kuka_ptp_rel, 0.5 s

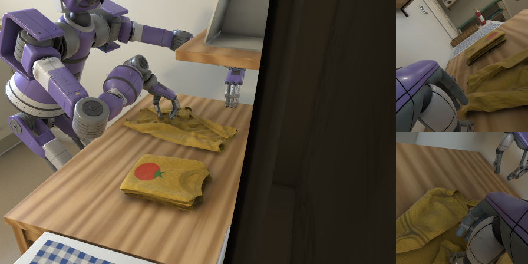R joints 93 21 -79 127 34 -90 61, 403 71 34, -1 -1 -100, 83 56 -1, 26, tips 15 27 124, 21 67 126, 4 67 125, -12 68 122. L joints 103 43 -67 62 127 -67 -74, 623 171 82, 8 -34 -94, -20 92 -35, 25, tips 15 -27 124, 21 -66 125, 4 -66 125, -13 -67 121. Torso joints 324. Base. Camera 940 -932 592, -32 81 -49, 92 39 3

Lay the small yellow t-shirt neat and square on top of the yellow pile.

R: PTP_REL {A1 -1.36, A2 0.40, A3 -1.08, A4 -0.75, A5 -1.87, A6 1.46, A7 -0.28}
R: GRIP(25.9)
L: GRIP(24.6)
